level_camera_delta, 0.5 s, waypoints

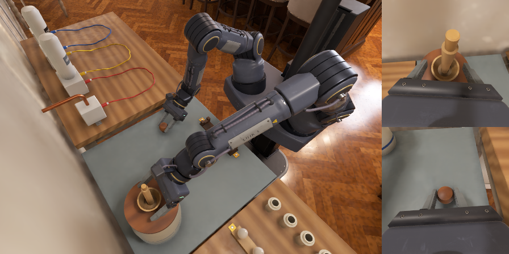R -113 826 577, -56 65 -52, -68 0 73, 42. L -106 612 178, -63 70 -33, -46 0 89, 90. Base. Camera 858, 1 82 57, 100 -2 0

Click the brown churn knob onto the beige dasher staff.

R502371414499490500490 L616447517500514499500 B500500500
